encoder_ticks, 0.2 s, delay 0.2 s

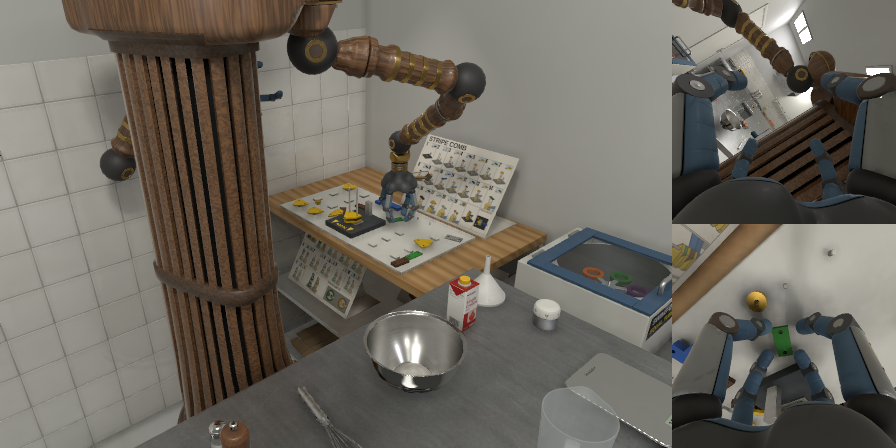R joints 48 79 -130 100 67 -54 -108, 575 -269 896, 0 -1 -100, -99 15 0, 54, tips 0 -37 179, 36 0 179, 0 37 179, -37 0 179. L joints -48 -36 51 141 136 -82 130, 258 93 1388, -25 -92 30, 38 19 90, 138, tips 0 79 179, 78 0 179, 0 -79 179, -78 0 179. Torso joints 574. Base. Camera -1034 -995 1714, 76 48 -44, 52 -85 -2
2592,2943,565,3187,2815,1432,825,54,0,-37,179,36,0,179,0,37,179,-37,0,179,1497,1633,2624,3654,3592,1114,3528,138,0,79,179,78,0,179,0,-79,179,-78,0,179,574,0,0,2048

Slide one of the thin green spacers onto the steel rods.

2604,2957,578,3211,2829,1430,819,54,0,-36,179,36,0,178,0,36,179,-37,0,179,1497,1634,2624,3653,3592,1114,3528,138,0,79,179,79,0,179,0,-79,179,-79,0,179,574,0,0,2048
